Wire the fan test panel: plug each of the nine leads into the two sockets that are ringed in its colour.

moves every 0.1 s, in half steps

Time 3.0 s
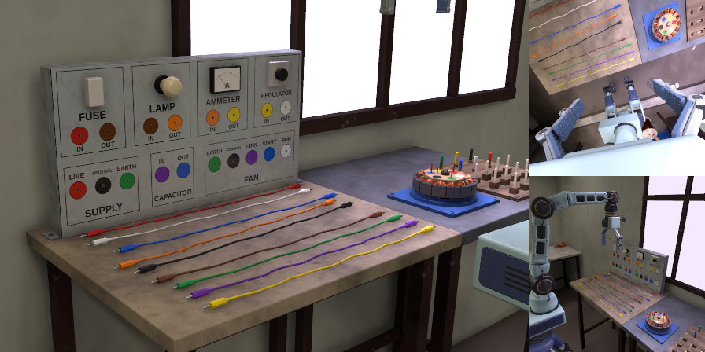C516 R569513568500600500580500560138e611457492

hold
B501502501
B503507502
B505515504
B508522506
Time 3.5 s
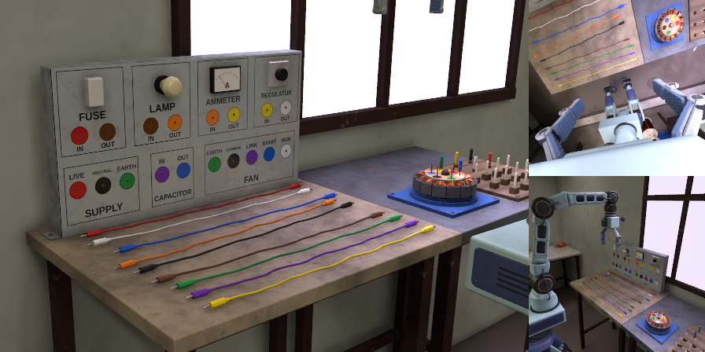C516 R566513567500600500579500561138e607457491

B510527508
B511531509
B512533509
B512533509
B511530508
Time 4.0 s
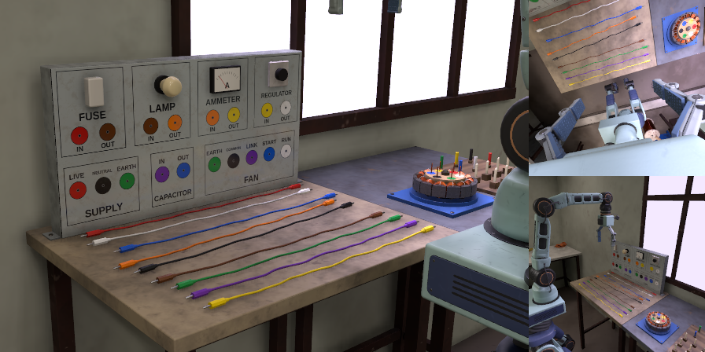C516 R543513559500600500577500564138e590457485

B510527507
B508521506
B506514505
B503507502
hold
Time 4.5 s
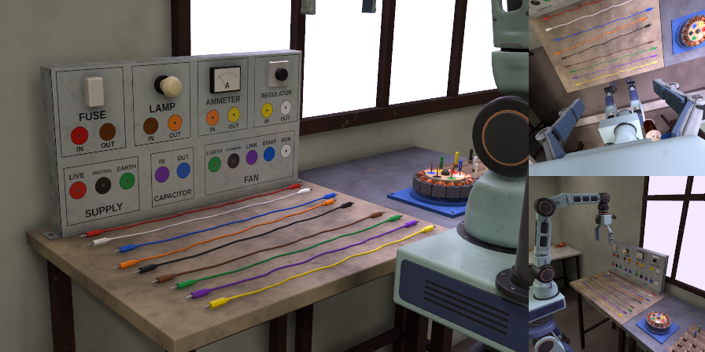C516 R533513555501600500576499565138e579457481

hold
hold
hold
hold
R500504500
R500512500e500512500
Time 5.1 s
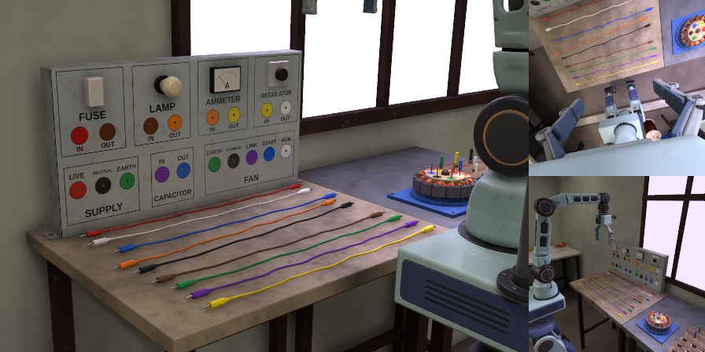C516 R534513555500600500576500565138e580457481

R500524500e500526500
R500536500e500538500
R500544500e500542500
R500552500e502542499
R500548500e502540499
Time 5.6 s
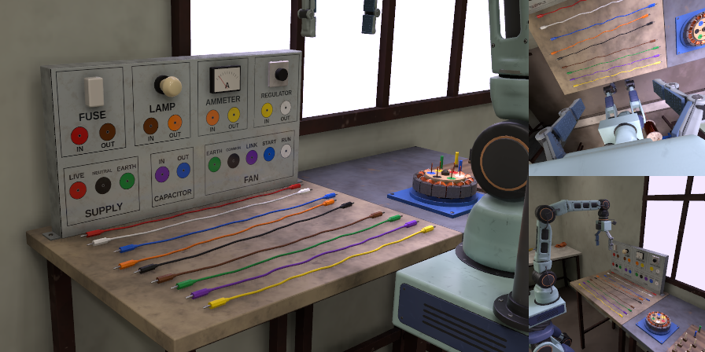C516 R533524555500600500576500565138e580466481

R500542500e500540500
R500538500e500540500
R500542500e500540500
R500540500e500540500
R500538500e500540500
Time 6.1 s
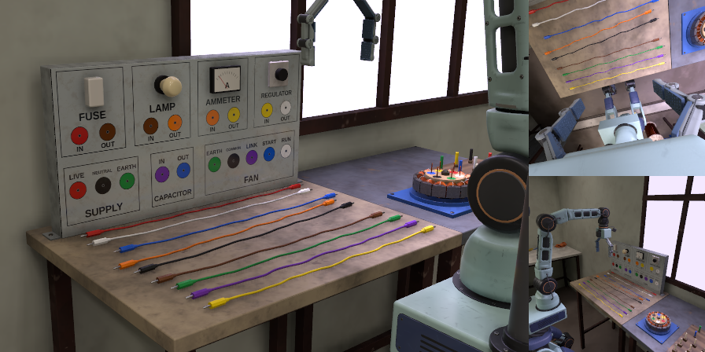C516 R534535555500600500576500565138e580477481

R500536500e498540501
R500538500e498540501
R500542500e500540500
R500540500e500540500
R500538500e500540500
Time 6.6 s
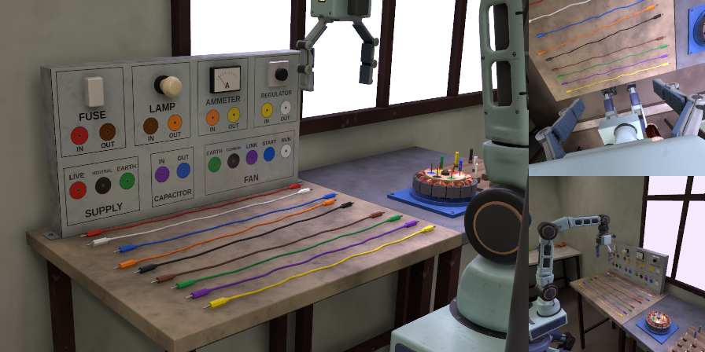C516 R534546555500600500576500565138e580488481

R500540500e500542500
R500540500e500542500
R500534500e498542501
R500526500e499538502
R500514500e499522502
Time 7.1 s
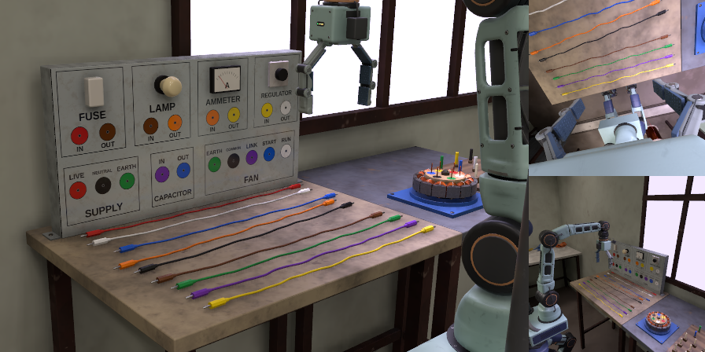C516 R534555555500600500576500565138e580499481

hold
hold
hold
hold
R498502501500500500460
